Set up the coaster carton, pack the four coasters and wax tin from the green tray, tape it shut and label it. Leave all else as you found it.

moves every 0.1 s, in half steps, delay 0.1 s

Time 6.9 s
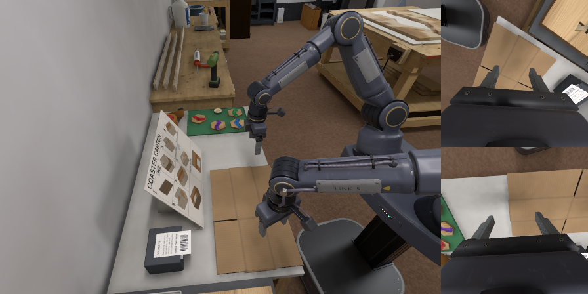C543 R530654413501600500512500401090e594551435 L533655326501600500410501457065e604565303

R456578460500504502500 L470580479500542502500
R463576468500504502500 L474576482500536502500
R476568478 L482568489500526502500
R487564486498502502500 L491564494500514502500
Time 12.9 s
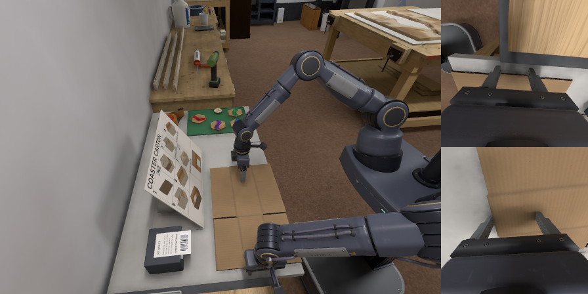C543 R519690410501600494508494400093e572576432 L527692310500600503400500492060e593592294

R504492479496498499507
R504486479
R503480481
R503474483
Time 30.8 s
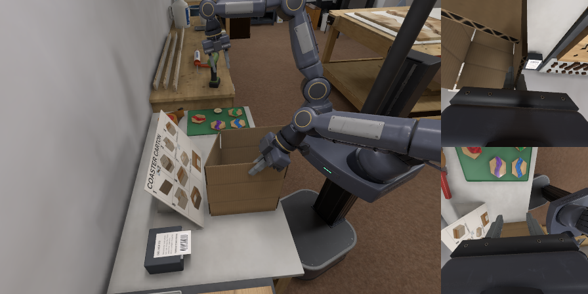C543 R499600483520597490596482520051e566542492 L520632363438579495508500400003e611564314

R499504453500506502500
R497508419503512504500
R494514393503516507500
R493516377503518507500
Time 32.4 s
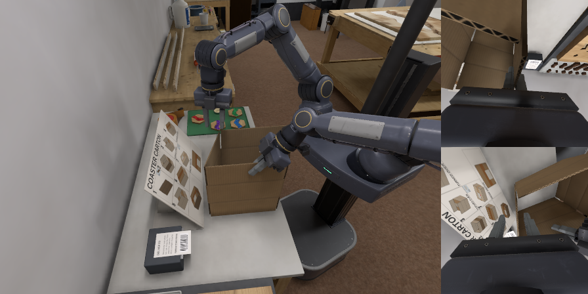C543 R492614395500600494597499476041e545550458 L520632362438579495508500400003e611564314

R500564492498500502495
R502552502
R503534504500500500470
R500516502
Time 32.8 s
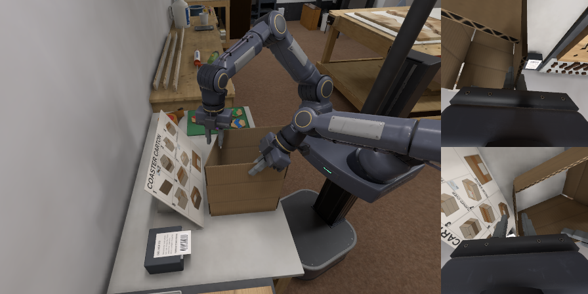C543 R492628391498600493597500474031e542553455 L520632363438579495508500400003e611564314

R500504502
hold
hold
hold
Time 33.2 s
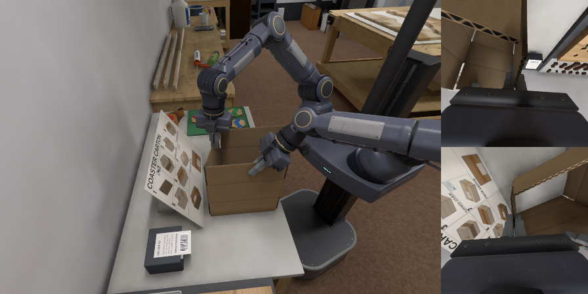C543 R492630391499600494597499474003e541554454 L520632363438579495508500400003e611564314

R492498501499492504500
R480498504499482506500
R467498506500468512500
R463500507500460522500
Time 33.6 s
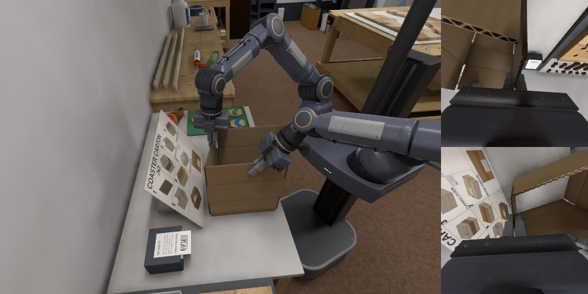C543 R489630391498600494599501485003e540555454 L520632363438579495508500400003e611564314

R477502506498466535500
R493504505496476545500e532466531
R507506505495488550500e544458526
R517510505496496554500
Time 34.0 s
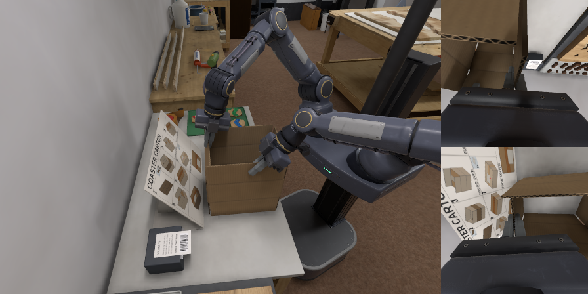C543 R486630392474596491596527508003e543552458 L521632363438579495508500400003e611565314

R522514506496500554500
R523516506496502554500
R522518506496502552500
R522518506495502548500e529490458
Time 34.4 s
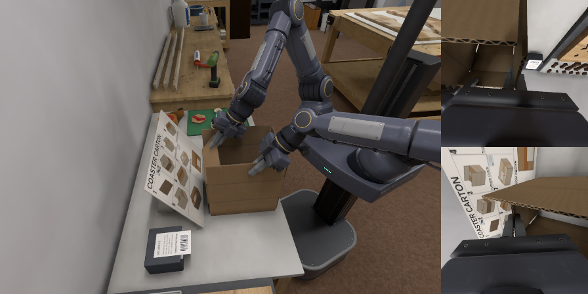C543 R490633392439578487578562508004e555543458 L520633363438579495508500400003e611565314

R517514505495502536500
R513510504496502523500
R507504503496502513500
R502500502499502504527
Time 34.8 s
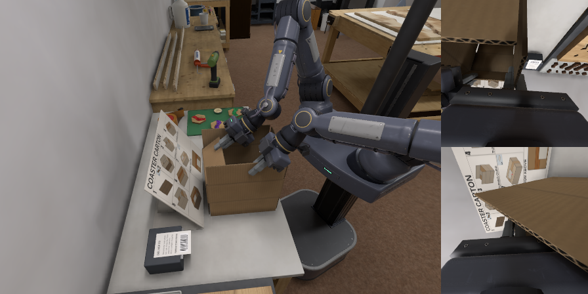C543 R493636393423562485561579507003e559542451 L520632363439579495508500400003e611565314

R498494502500504492500
R496490503501504482532 L502498502500500500522
R492482501501504471500e490500532
R492474501503506461540e479506541 L502498500500500500527
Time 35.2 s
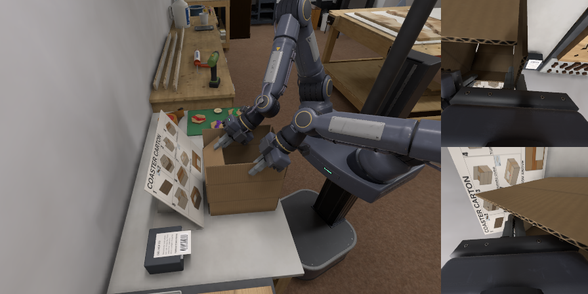C543 R492635393429569487569572507003e559541452 L520632363438579495508500400003e611565314

R496450501502506455540e480508543 L504488501
R504424497499508451540 L511470502500500500517
R499422496493522454540 L520442500
R488440492488540458540 L526418497500498500520
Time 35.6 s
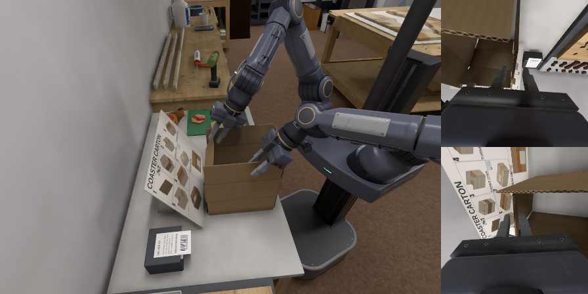C543 R491622393456589491590544502027e555542461 L522628363438578495508500400035e613563314

R477454488486554460500 L532406484
R471462487485558464500 L533412469500500498511e565476500
R469466486485560464500 L529432468
R469468488487558466500 L518456478
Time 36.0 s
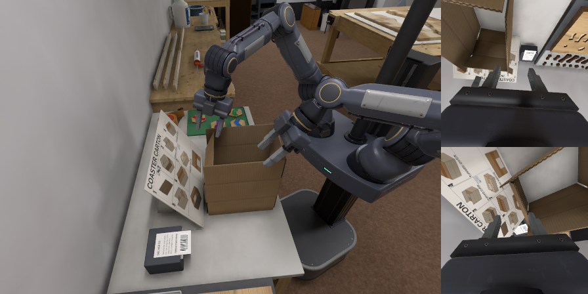C543 R486613390482598493591514461060e548548455 L528609358438579495509500400060e626555316

R476474490491546473500 L510476490
R485482495493530483500
R494490499497516493500 L504498501
R498494500 L502498502
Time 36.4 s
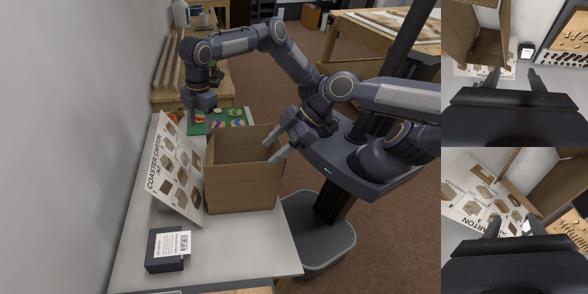C543 R481608388498599490576495435060e541556447 L530605356439579495508500400060e631554316

hold
hold
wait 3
R501498504
hold
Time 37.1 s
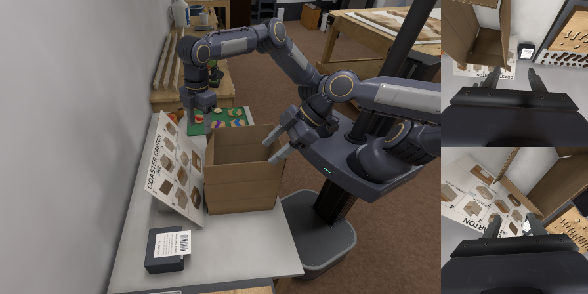C543 R481608388497599490576495435060e540557446 L530605356439579495509500400060e631554316

hold
hold
L500498502
L498496502499500504500
L493492503500498508500
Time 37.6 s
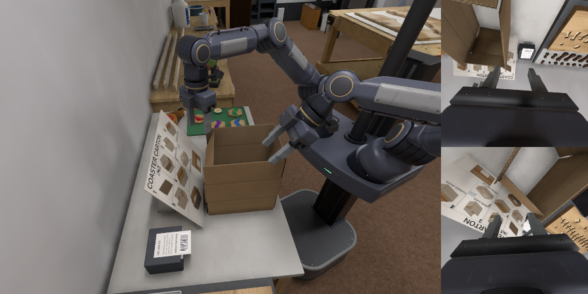C543 R481608388497599490576495435060e540557447 L530605356439579495508500400060e631554316

L485486505500496512500
L475480509501494516500
L470474514502494520500
L467466518505496526500
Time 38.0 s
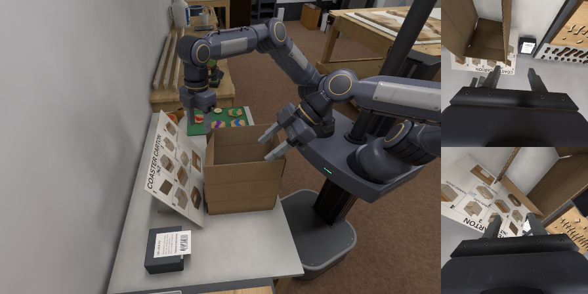C543 R481608388497599490576495435060e540557447 L526602357432573493511501401060e630553317

L462458525506498531500e495486515
L462452534509500535500e494482522
L462446548511504537500e494484522
L468444559513508536500e494486523
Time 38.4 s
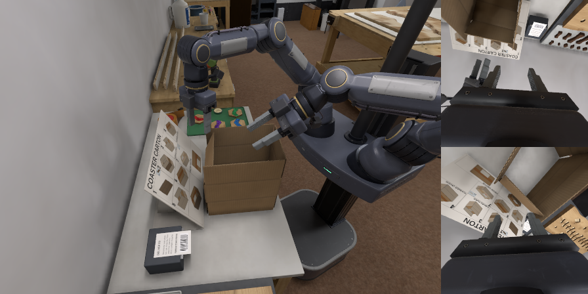C543 R481608388497599490576495435060e540556447 L518594362418557495512508401060e629550321

L475442574515516536500e495484525
L486444586516522532500e497482525
L498450596517528527500e497480527
L512460606518534521500e499482527
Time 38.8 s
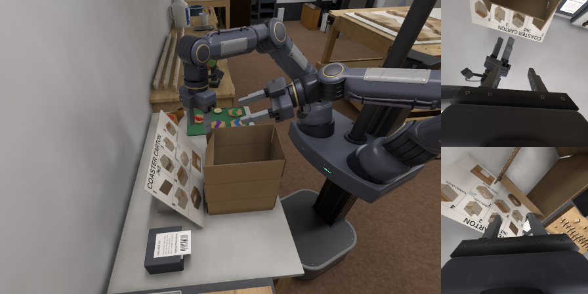C543 R481608388497599490576495435060e540557447 L512582378407534509498521402060e628546326

L527474613516540511500e503482528
L540492615513544502500e503482528
L553508606509542492500e505484528
L565528596505540483500e507484527
